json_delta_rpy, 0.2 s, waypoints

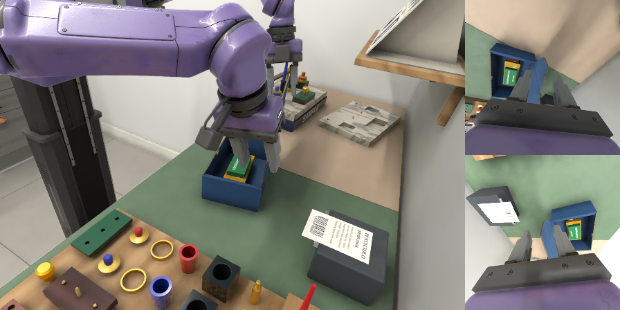R 621 -132 187, 18 31 -93, -98 -1 -19, 46. L 562 171 201, 23 -8 -97, 91 36 18, 46. Base. Camera 736 -518 466, -33 76 -57, 89 44 8

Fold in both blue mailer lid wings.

{"right": {"position": {"x": 2.7, "y": 7.8, "z": -26.2}, "grip": 0.42}, "left": {"position": {"x": 6.0, "y": -2.5, "z": -27.2}, "rotation": {"roll": 0.5, "pitch": 0.0, "yaw": -0.5}, "grip": 0.42}}
